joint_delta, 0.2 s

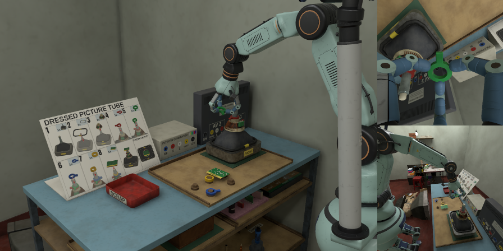R joints 4 16 94 1 45 -29, 550 -32 236, 27 -1 -96, 87 43 24, 33, tips 0 -25 132, 21 12 132, -21 12 132. Torso joints 263. Base. Camera -415 1086 722, 67 -65 -35, -70 -72 0

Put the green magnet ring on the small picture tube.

R525550389499630318485t500504498i494496497m506497497
